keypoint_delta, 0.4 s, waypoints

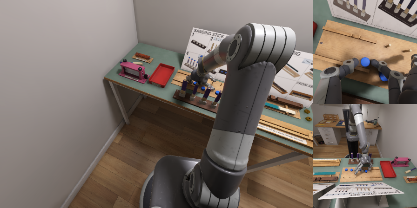R 285 689 680, 9 90 43, 98 1 -22, 35, tips 0 -30 176, 30 124 157, 0 28 178, -30 125 157. Base. Camera 715, 0 82 58, 100 0 0

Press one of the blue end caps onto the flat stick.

R500505500510500498490500502t500508500i500500500m500492500r500499500 B500500500
